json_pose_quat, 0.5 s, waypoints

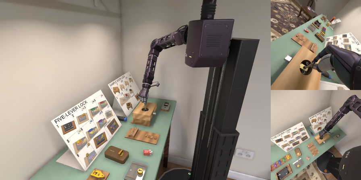R 331 -203 144, 0 0 -100, 48 88 0, 0, tips 13 32 104, 15 43 105, 5 38 52, -8 35 47, -18 35 42. Base. Camera 433 805 652, -3 -93 -37, -100 4 -2
{"arm": {"position": [0.331, -0.203, 0.144], "rotation": [0.001, 0.246, 0.969, -0.002], "gripper": 0.000, "thumb": [0.013, 0.032, 0.104], "index": [0.015, 0.043, 0.105], "middle": [0.005, 0.038, 0.052], "ring": [-0.008, 0.035, 0.047], "little": [-0.018, 0.035, 0.042]}, "base": [0.000, 0.000, 0.000]}

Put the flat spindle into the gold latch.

{"arm": {"position": [0.331, -0.204, 0.139], "rotation": [0.001, 0.247, 0.969, -0.002], "thumb": [0.016, 0.041, 0.101], "index": [0.016, 0.033, 0.102], "ring": [-0.008, 0.034, 0.047]}}
